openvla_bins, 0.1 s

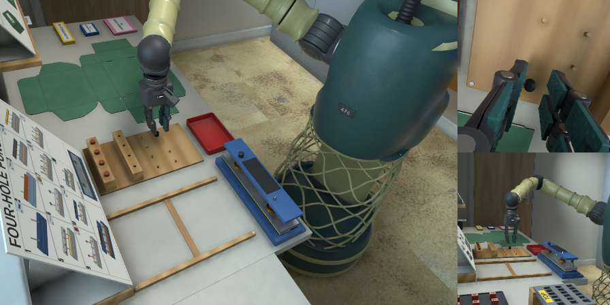R -211 -86 1032, -11 71 70, -86 29 -42, 25. Base. Camera 756, 11 -70 -70

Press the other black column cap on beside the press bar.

127 134 134 130 129 128 57 128 128 128
